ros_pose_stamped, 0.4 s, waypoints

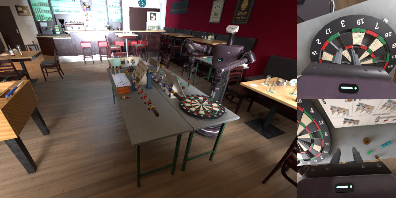R 450 -268 234, 1 0 -100, -51 -86 -1, 38. L 530 80 124, 0 0 -100, 76 65 0, 27. Base. Camera 2058 425 852, -67 -56 -50, -65 76 2
right_pose: {position: {x: 0.4505, y: -0.2677, z: 0.2341}, orientation: {x: -0.965, y: 0.262, z: -0.002, w: 0.002}}
right_gripper: {position: 0.0379}
left_pose: {position: {x: 0.5303, y: 0.0797, z: 0.1236}, orientation: {x: -0.416, y: -0.909, z: -0.001, w: 0.001}}
left_gripper: {position: 0.0266}
base: {forward: 0.0000, left: 0.0000, turn_left: 0.000}

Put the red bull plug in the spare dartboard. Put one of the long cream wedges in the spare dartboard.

right_pose: {position: {x: 0.4354, y: -0.3429, z: 0.2328}, orientation: {x: -0.937, y: 0.350, z: -0.001, w: 0.000}}
left_pose: {position: {x: 0.5302, y: 0.0804, z: 0.1224}, orientation: {x: -0.417, y: -0.909, z: -0.001, w: 0.001}}
base: {forward: 0.0000, left: -0.0005, turn_left: 0.000}
